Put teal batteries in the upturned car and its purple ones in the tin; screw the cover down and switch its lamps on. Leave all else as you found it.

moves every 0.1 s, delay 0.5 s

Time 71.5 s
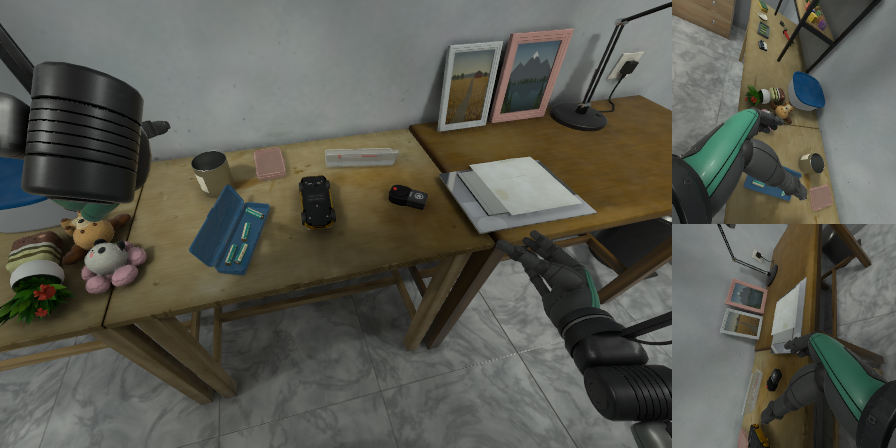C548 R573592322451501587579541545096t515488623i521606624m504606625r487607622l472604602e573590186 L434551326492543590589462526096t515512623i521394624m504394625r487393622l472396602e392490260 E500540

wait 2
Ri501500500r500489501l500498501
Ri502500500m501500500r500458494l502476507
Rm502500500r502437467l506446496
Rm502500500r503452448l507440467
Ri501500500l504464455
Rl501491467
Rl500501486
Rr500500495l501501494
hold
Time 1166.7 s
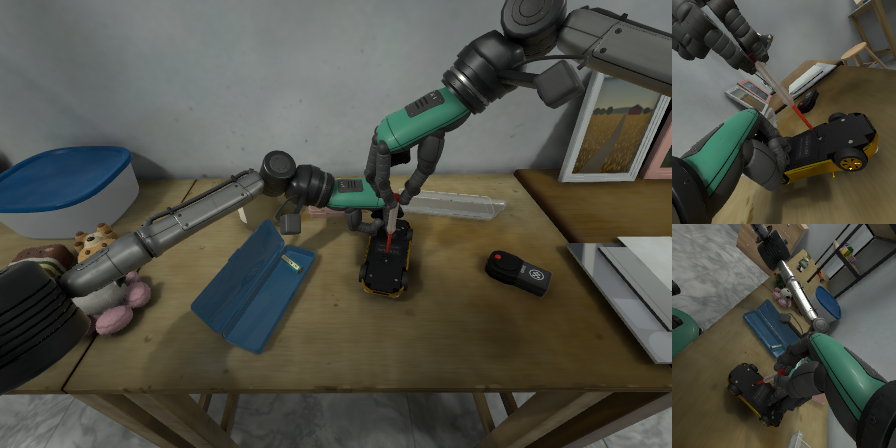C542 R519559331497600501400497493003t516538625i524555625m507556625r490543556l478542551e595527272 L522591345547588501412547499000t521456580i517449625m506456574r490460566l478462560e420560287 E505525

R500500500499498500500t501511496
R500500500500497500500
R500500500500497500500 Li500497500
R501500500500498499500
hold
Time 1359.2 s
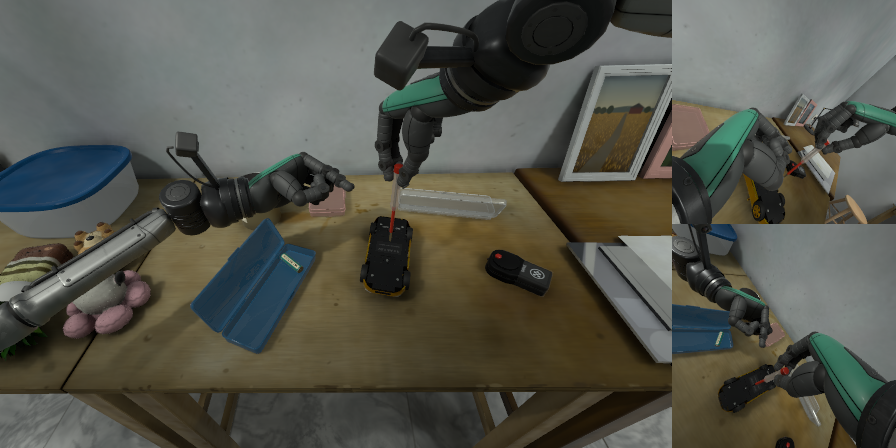C542 R518550330500600507458494590002t515539625i524557626m506556625r490543556l478542551e602509261 L502561338592513464462515409000t521456581i517452625m506457574r490460567l478461560e396568266 E505525

L509511509527510512500e519492517
L513512506527510512500e518492514
L518514501527510512500e516493512
L522516497527510512500
L525517495527510512500
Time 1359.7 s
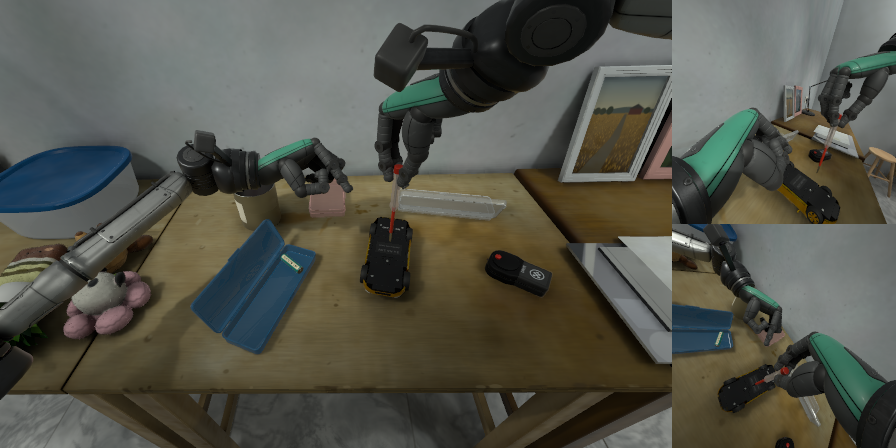C542 R518550331500600507458494590002t515539625i524557626m506556625r490543556l478542551e602509261 L502567346579548461440544433000t521456581i517452625m506456574r490460566l478461560e407567277 E505525

L526517494527510511500
L524518494524509510500
L522520493520508509500
L518521493514505506500
L513520494507502503500
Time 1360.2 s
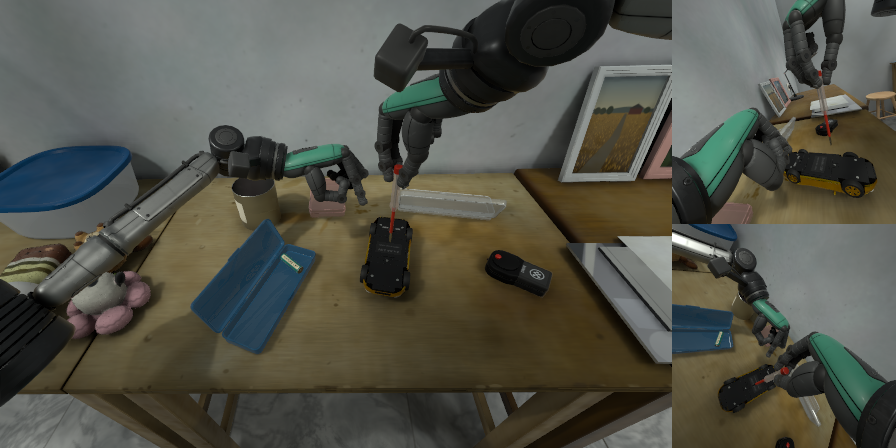C542 R518550331500600507458494590002t515539625i524557626m506556625r490543556l478542551e602509261 L510575348560577479421554470000t521456581i517452625m506456574r490460566l478461560e416564283 E505525

L507516496
L504507498
L501502499500500500500
hold
hold
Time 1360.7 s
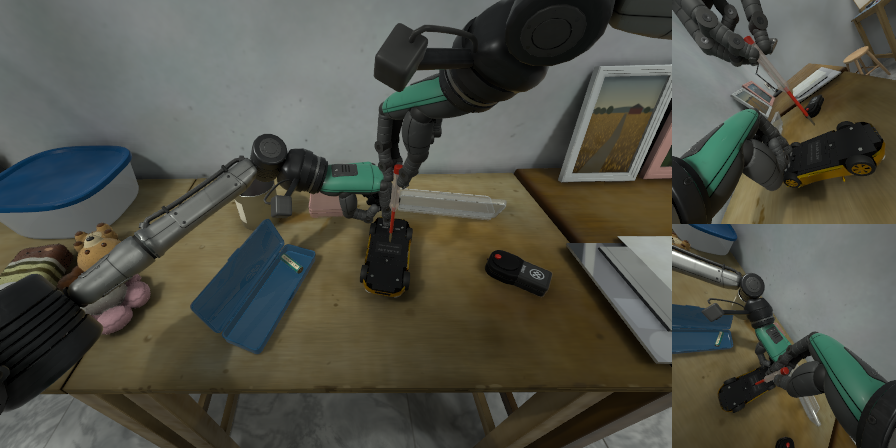C542 R518550331500600507458494590002t515539625i524557626m506556625r490543556l478542551e602509261 L520586345547588501412547499000t521456581i517452625m506456574r490460566l478461560e422564285 E505525

L499504500e498499500
L499508500
Rt501515495i499492498 L500509500
L501507500i500501500
L500508500
L500510500
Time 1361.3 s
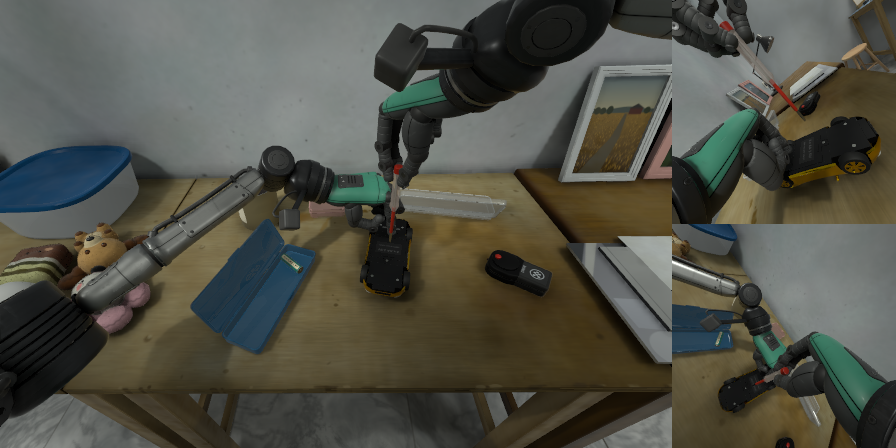C542 R518550331500600507458494590002t515539625i524557626m506556625r490543556l478542551e602509261 L522589344547588501412547499000t521456581i517452625m506456574r490460566l478461560e423566285 E505525

hold
L501510500
hold
hold
R501510501500500501500
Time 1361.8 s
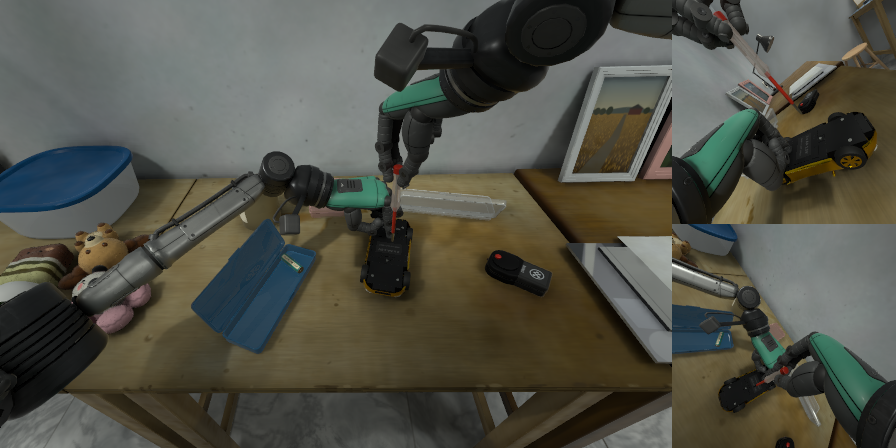C542 R518550331500600507458494590002t515539625i525556626m506556625r490543556l478542551e602509262 L522591345548588502412548499000t521456581i517452625m506457574r490460566l478461560e423567285 E505525

R501519502501500502500e503505499
R501523502
R500519502500500502500
R500516501
R500512501
R500506501
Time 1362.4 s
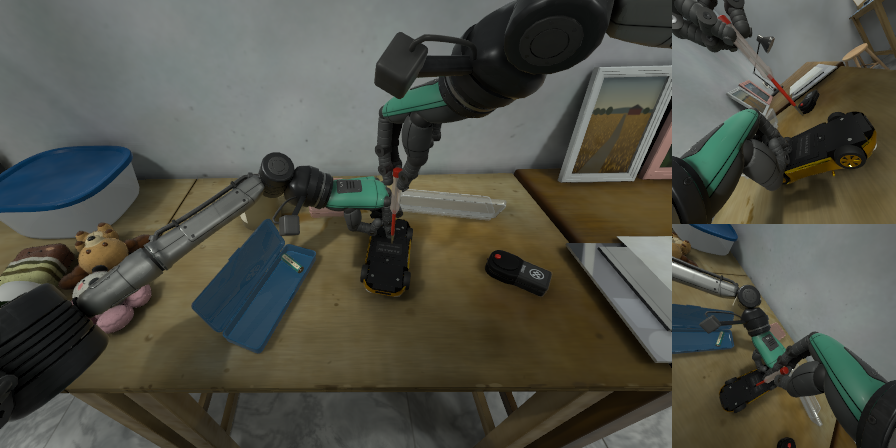C542 R519552331500600507458494590002t514539625i525556626m506556625r490543556l478542551e603510262 L522591345548588502412548499000t521456581i517452625m506457574r490460566l478461560e423567285 E505525

hold
hold
Rt503515495i498493497m499493497
hold
hold
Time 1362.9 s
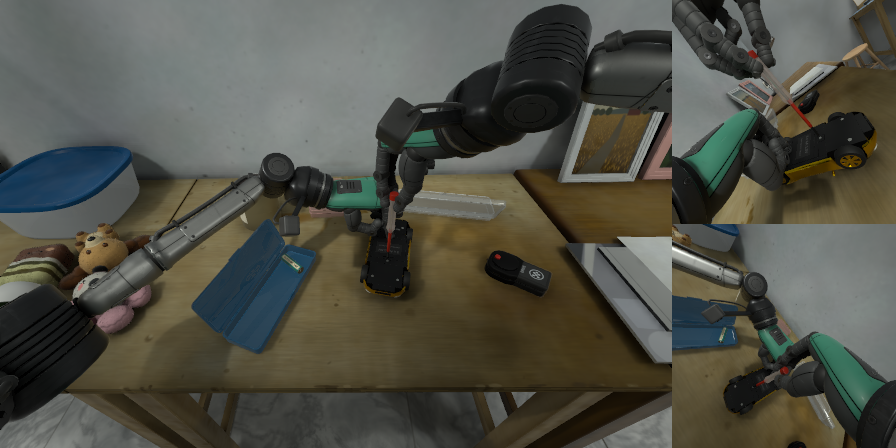C542 R518561331498600507458492590002t514539625i525556626m506556625r490543556l478542551e604513262 L522591345548588502412548499000t521456581i517452625m506457574r490460566l478461560e423567285 E505525

R501501502
R501501503t503512496i497490497m500498499 Li500501499
hold
hold
Li500501500
hold
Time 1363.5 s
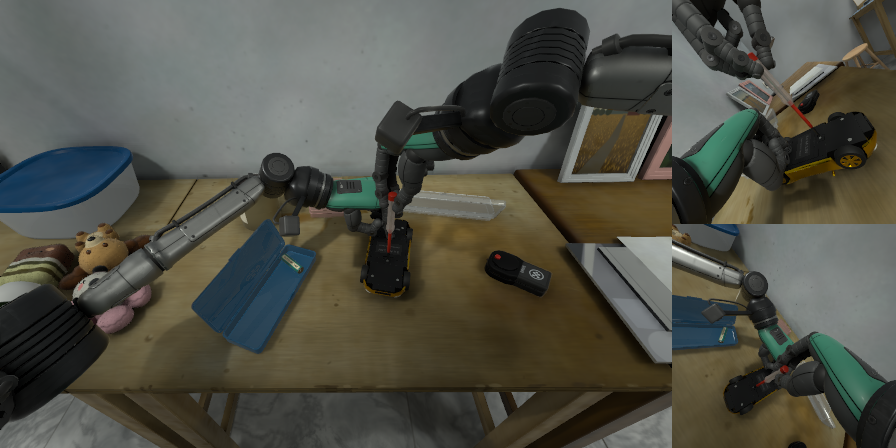C542 R518561331498600507458492590000t515541624i525557626m506553624r490543556l478542551e604513262 L522591345548588502412548499000t521456581i517452625m506457574r490460566l478461560e423567285 E505525

hold
R499501501 Li500501499
R497501501i497489496
R496502501 Li500500499
R497502501 Li500499500
hold
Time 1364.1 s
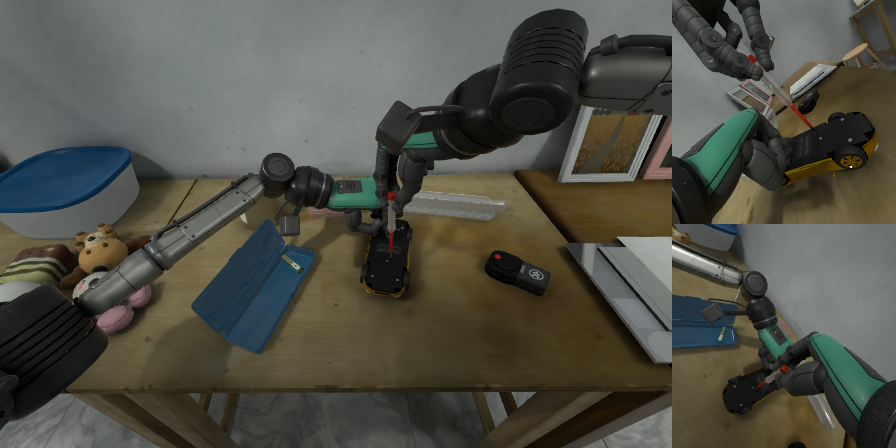C542 R518561331498600507458492590000t515541624i525557627m506553624r490543556l478542551e604513262 L522591345548588502412548499000t521456580i517452625m506457574r490460566l478461560e423567285 E505525

hold
hold
R500500501 Li500498500
R500499501500501500500
R502499501501506501500 Li500497500
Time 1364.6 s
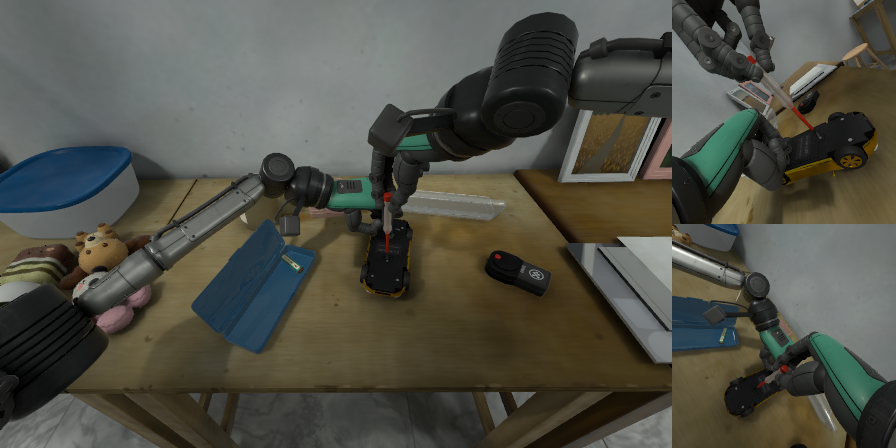C542 R517561331498600507458492590000t515541624i526557626m506553624r490543556l478542551e603513263 L522591345548588502412548499000t521456580i517453624m506457574r490460566l478461560e423567285 E505525

R503499500501511503500i496489495m500499500
R504500499502515504500 Li499496501
R504500499502516503500e497494499 Li499496501
R504501499502516503500 Li499495501
R503501499501514503500 Li499495501
R502501500500509502500 Li499495501
R501501501 Li499495501
hold
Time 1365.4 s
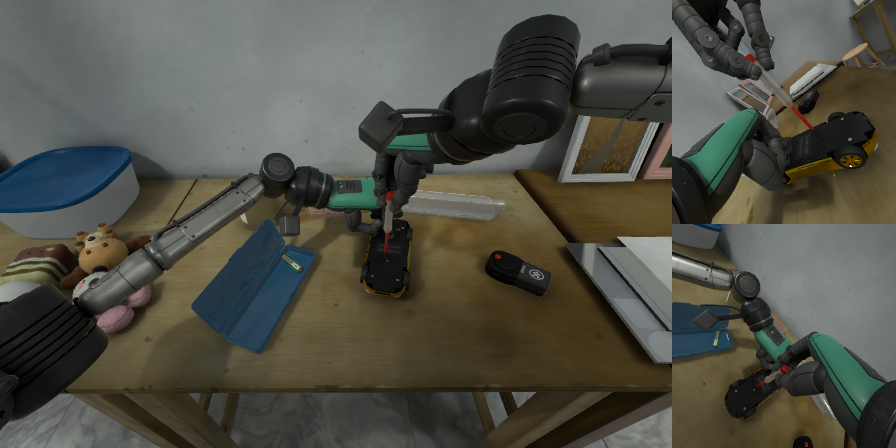C542 R518561331495599509470490595000t514541624i525557626m505554625r490543556l478542551e603513263 L522591345548588502412548499000t521456580i517452624m506457574r490460566l478461560e423567285 E505525

hold
R500501501500500498500 Li499494501
R500501501500500497500
R500501501500500496500
R500501501500500497500 Li499494501
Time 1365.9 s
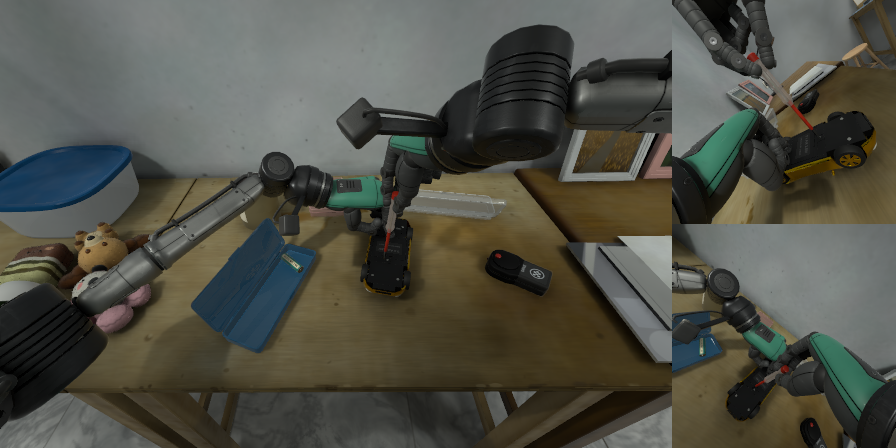C542 R519561330494599512489487599000t514541624i525557626m505554625r490543556l478542551e602511263 L522591345548588502412548499000t521456580i517451625m506457574r490460566l478461560e423567285 E505525

R500501501500500498500
Rt505512496i497489496
Li499494501
hold
hold
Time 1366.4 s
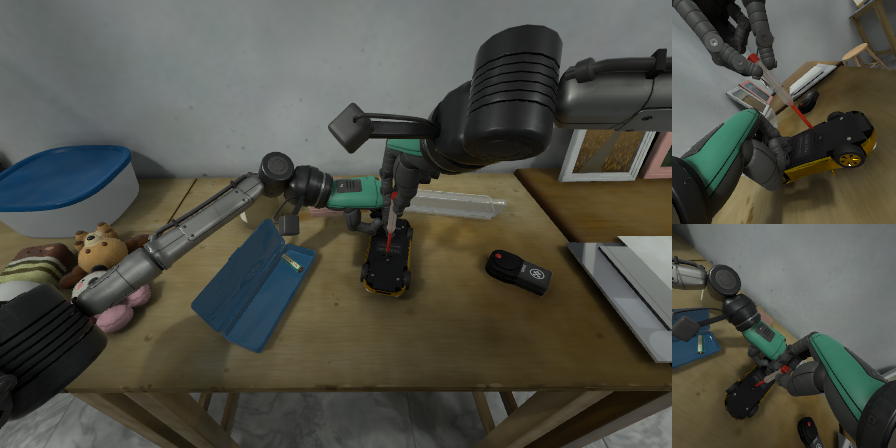C542 R519561330498599512489487599000t514541624i525557626m505554625r490543556l478542551e601511264 L522591345548588502412548499000t521456580i517450625m506457574r490460566l478461560e423567285 E505525

hold
R501500501500499500500
R502500501500497500500 Li499496500
R502500502500497500500
R502501502500497500500 Li499497500
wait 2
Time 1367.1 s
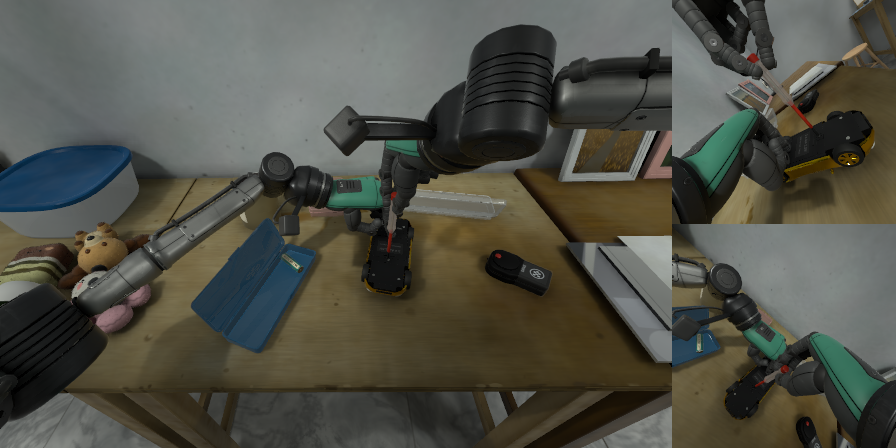C542 R519561330499599513489487599000t515541624i525557626m505554625r490543556l478542551e600510264 L522591345548588502412548499000t521456580i517448626m506457574r490460566l478461560e423567285 E505525

hold
R500500500
Li500498500
hold
R500501501
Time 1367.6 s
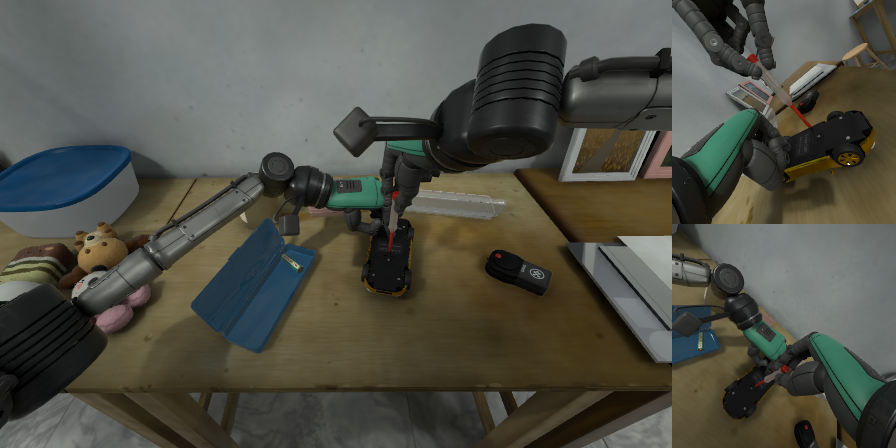C542 R519561331499599513485487598000t515541624i525557626m505554625r490543556l478542551e602511263 L522591345548588502412548499000t521456580i517449626m506457574r490460566l478461560e423567285 E505525

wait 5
R500501501
R500502501 Li499498500
hold
Li500499500
R501502501
Rm501500500
hold
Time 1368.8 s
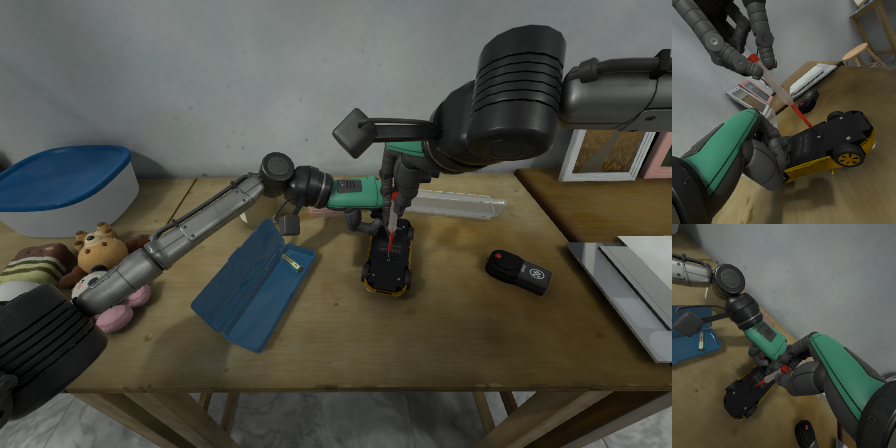C542 R519561330499599513485487598000t515541624i525557626m505554625r490543556l478542551e602511263 L522591345548588502412548499000t521456580i517449625m506457574r490460566l478461560e423567285 E505525

hold
hold
R499502503498500499500
R497502505497500497500
R496502505497496497500
R498502504497493498500
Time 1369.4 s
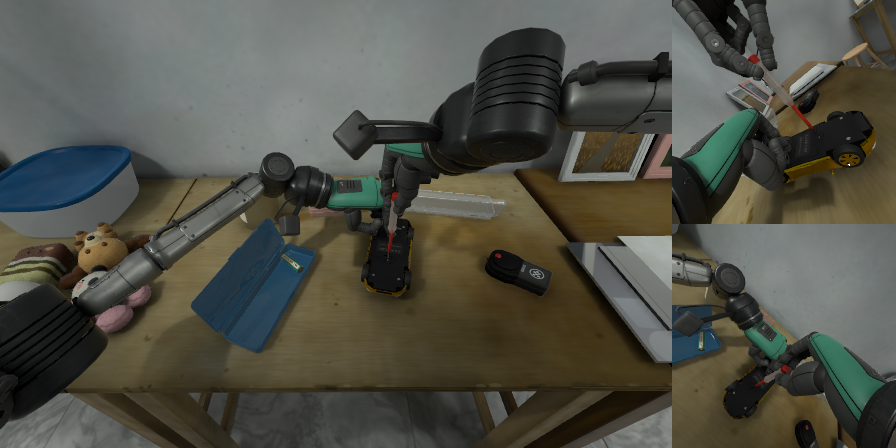C542 R519561330499599513485487598000t515541624i525557626m506554625r490543556l478542551e602511263 L522591345548588502412548499000t521456580i517449625m506457574r490460566l478461560e423567285 E505525

R500502502
R502502501500500500500
R505503496504502504500
R509503492508501508500
R508503492506499507500
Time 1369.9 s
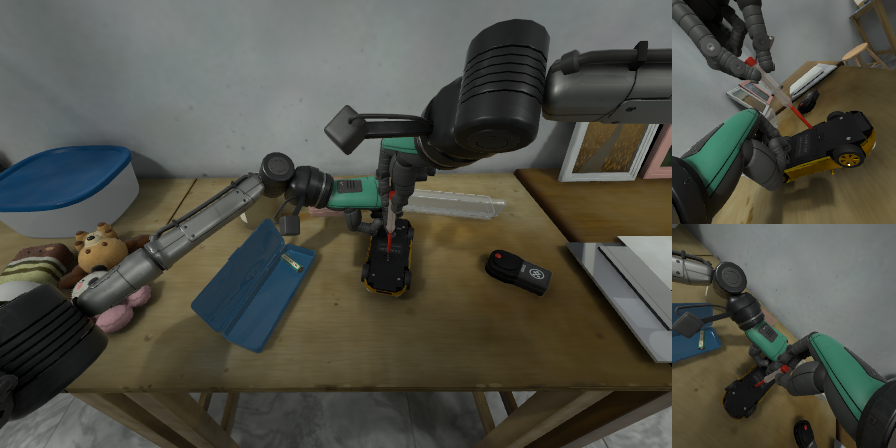C542 R518561331501599510483490598000t515541624i525557626m506554625r490543556l478542551e600510265 L522591345548588502412548499000t521456580i517449625m506457574r490460566l478461560e423567285 E505525

hold
R500502501500506500500e497495502
R499502501500512500500
hold
R500502502498503500500
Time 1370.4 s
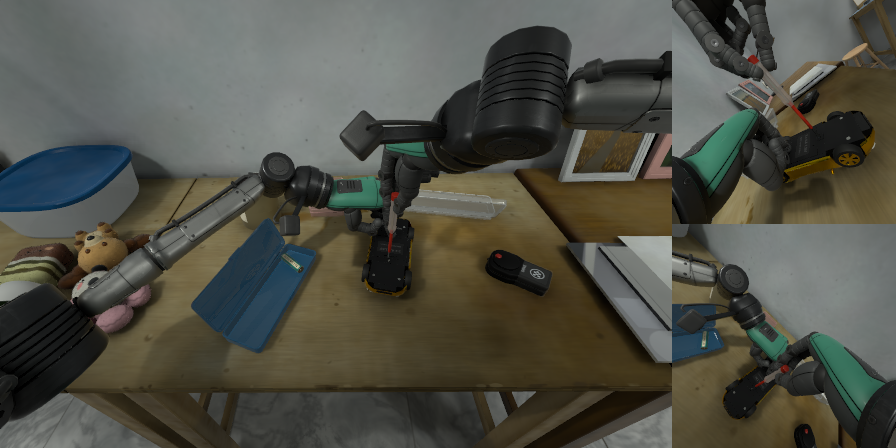C542 R520561330497599514480485597000t515541624i525557626m506554625r490543556l478542551e604512262 L522591345548588502412548499000t521456580i517449625m506457574r490460566l478461560e423567285 E505525

R496502507495500496500
R491501511492500492500
R491501509493500493500
R496502505
R501502502499497500500
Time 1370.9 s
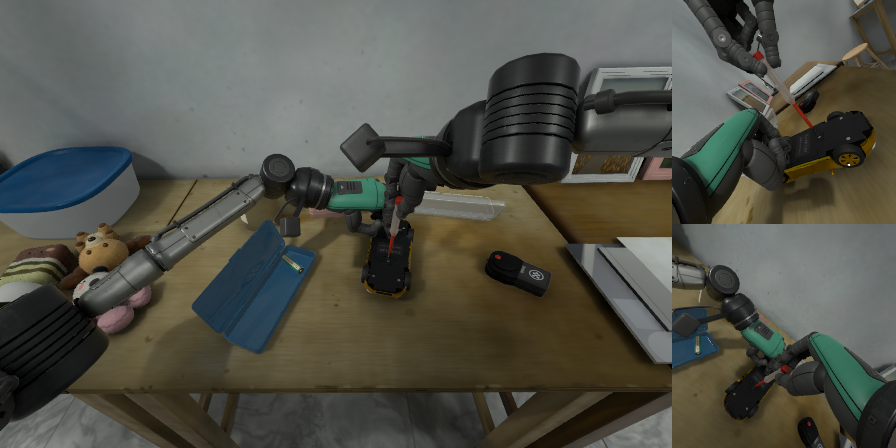C542 R520562329495598518490482598000t515541624i525557626m506554625r490543556l478542551e604512262 L522592345548588502412548499000t521456580i517449625m506457574r490460566l478461560e423567285 E505525

R503502501500495501500
R504502498502496502500
R505502496504498504500
R504502497 Li499498500
hold
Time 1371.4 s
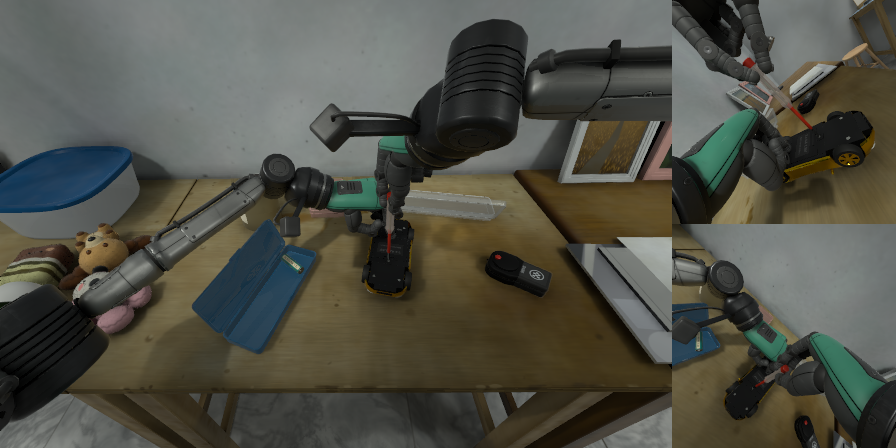C542 R518562332503600509490491599000t515541624i525557626m506554625r490543556l478542551e598510267 L522592345548588502412548499000t521456580i517449625m506457574r490460566l478461560e424567285 E505525

hold
R500502501
hold
hold
hold
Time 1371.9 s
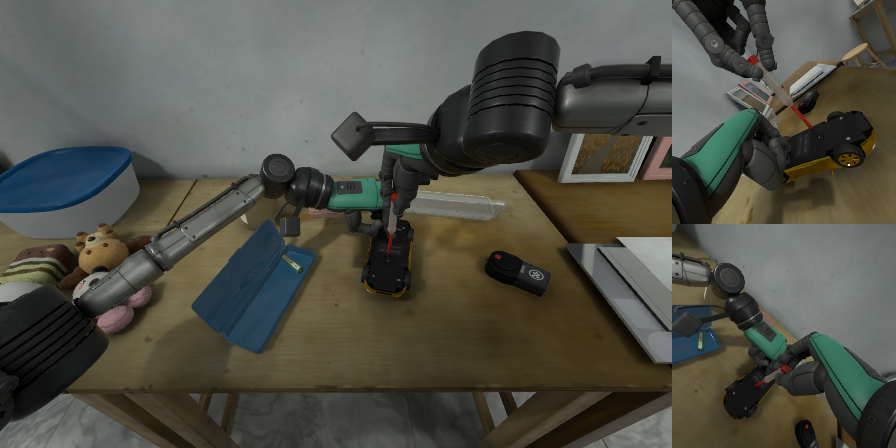C542 R519562331499599513485487598000t515541624i525557626m506554625r490543556l478542551e602512264 L522592345548588502412548499000t521456580i517449625m506457574r490460566l478461560e423567285 E505525

R499502503498500498500
R497502505497499497500
R496502506496495497500
R498502505497492498500
R499502503498496499500e498497500
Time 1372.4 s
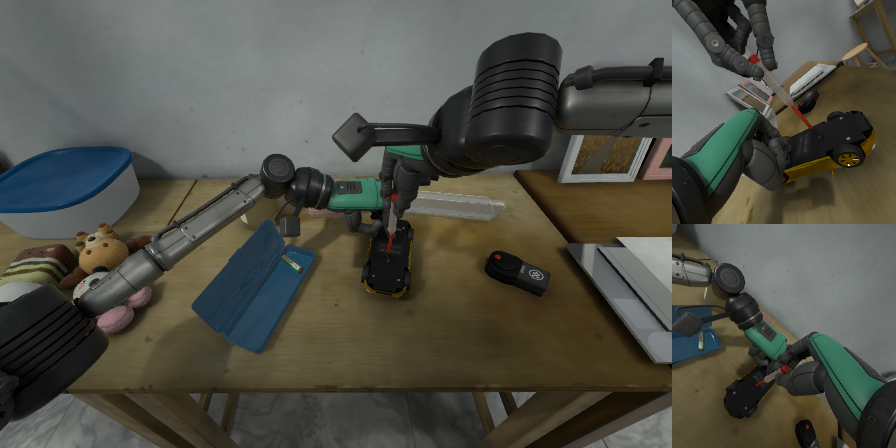C542 R519562331499599513485487598000t515541624i525557626m506554625r490543556l478542551e602512264 L522592345548588502412548499000t521456580i517449625m506457574r490460566l478461560e423567285 E505525

R501502500500502500500
R506502495505504504500
R511502491509502508500
R510502492507498507500
hold
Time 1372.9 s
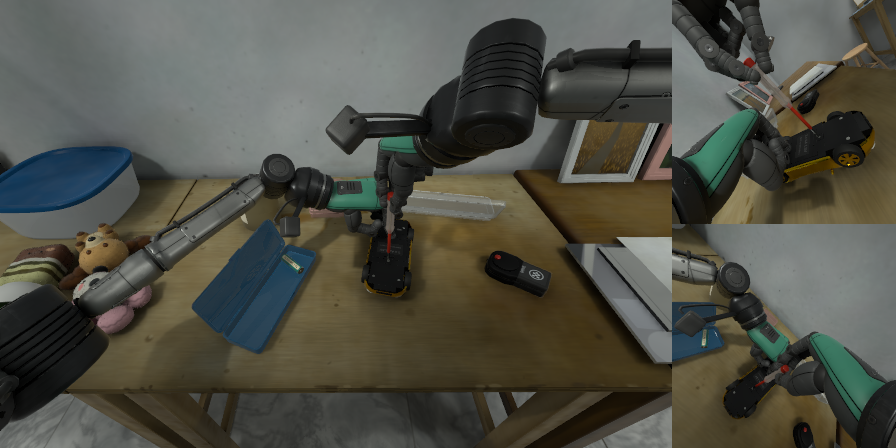C542 R518562332502600509479492598000t515541624i525557626m506554625r490543556l478542551e600511265 L522592345548588502412548499000t521456580i517449625m506457574r490460566l478461560e423567285 E505525

R500501500500504501500
R499501501499511501500
hold
R499501503499501499500
R495501508495498495500
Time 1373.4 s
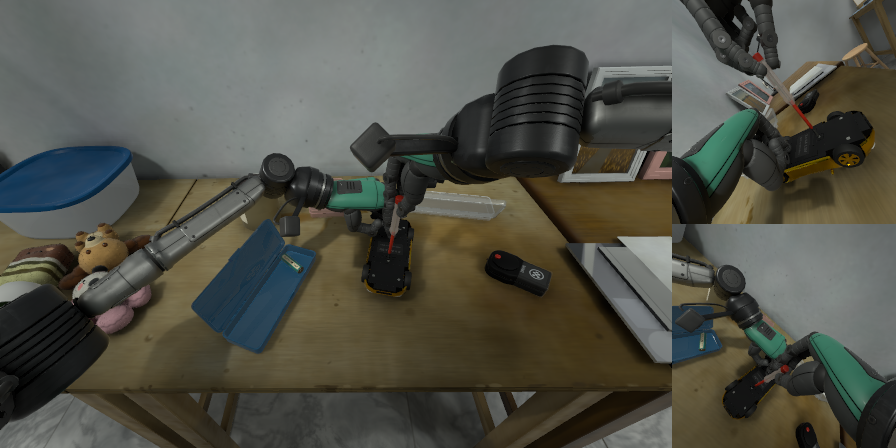C542 R520562329495598517482482597000t515541624i525557626m506554625r490543556l478542551e605513261 L522592345548588502412548499000t521456580i517449625m506457574r490460566l478461560e423567285 E505525

R491501512491499492500
R491501509493501493500
R496501504497502497500
R500501501499499500500 Li500498500
R502501501500496501500
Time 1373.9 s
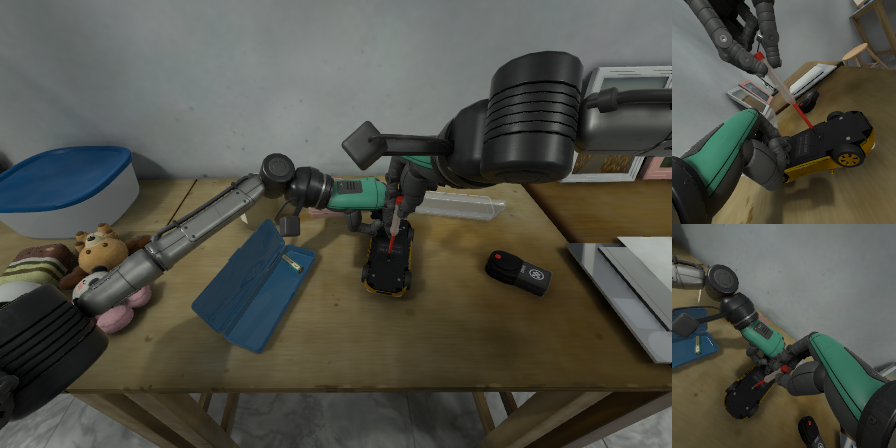C542 R520562329495598517489483598000t515541624i525557626m506555625r490543556l478542551e604513262 L522592345548588502412548499000t521456580i517449625m506457574r490460566l478461560e423567285 E505525

R504502499503496502500e510501492
R506502496504498504500
R505501496503499504500
R503501499501500502500
Li500499500
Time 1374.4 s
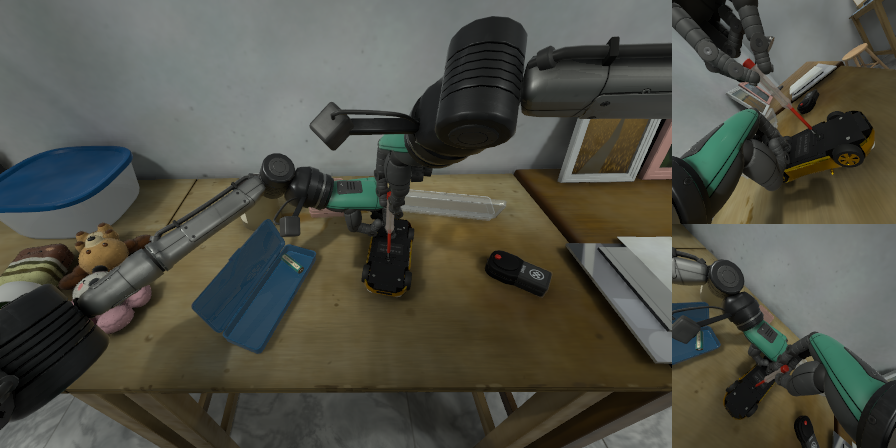C542 R518562332503600508488492599000t515541624i525557626m506555625r490543556l478542551e597510267 L522592345548588502412548499000t521456580i517449625m506457574r490460566l478461560e423567285 E505525

hold
hold
hold
hold
Li499499500
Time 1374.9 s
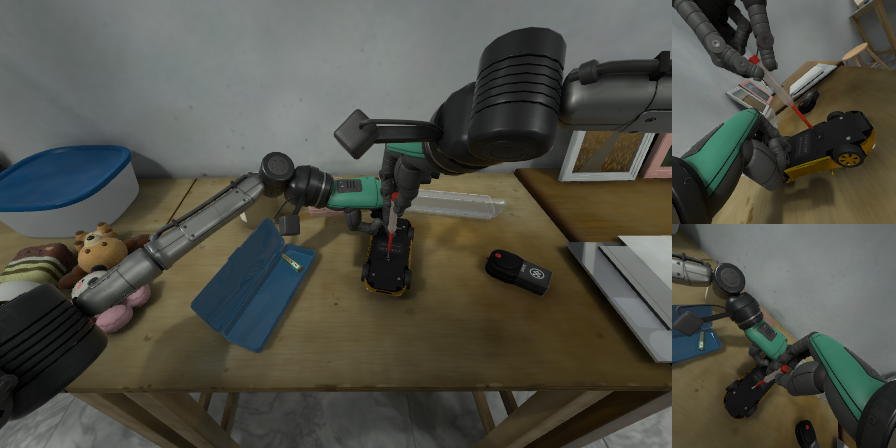C542 R519561330498599513485487598000t515541624i525557626m506554625r490543556l478542551e602511263 L522591345548588502412548499000t521456580i517449625m506457574r490460566l478461560e423567285 E505525

hold
hold
R500502501
Rt505516494i495483493m500496498
R500503501t505518493m500495498
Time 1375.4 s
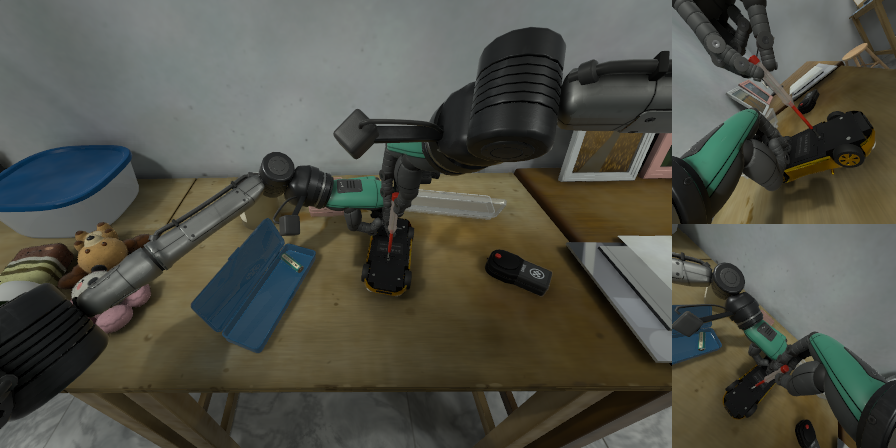C542 R519561330498599513485487598000t515541624i525557626m506555625r490543556l478542551e602511263 L522591345548588502412548499000t521456580i517449625m506457574r490460566l478461560e423567285 E505525

Rt506519492i495482492
R500504501i496484493
R501505501
hold
R501506501
hold
R500506501
hold
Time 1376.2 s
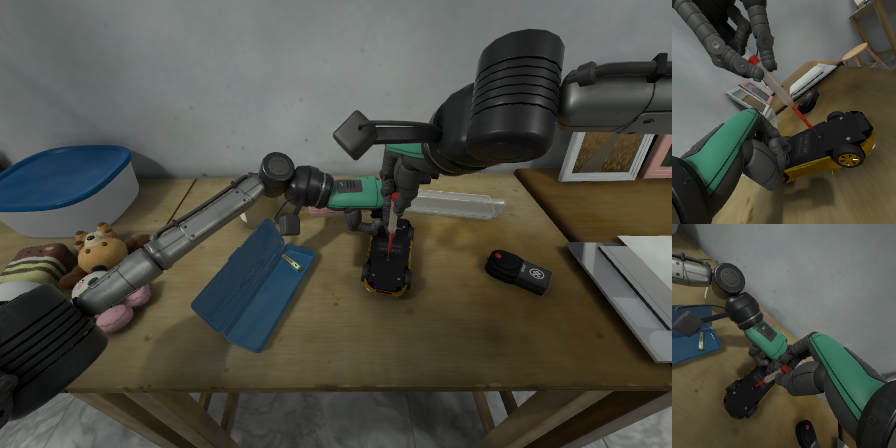C542 R519561331498599513485487598000t515542624i524557626m506554625r490543556l478542551e602511263 L522591345548588502412548499000t521456580i517449625m506457574r490460566l478461560e423567285 E505525

hold
hold
hold
R501507501
R501508501
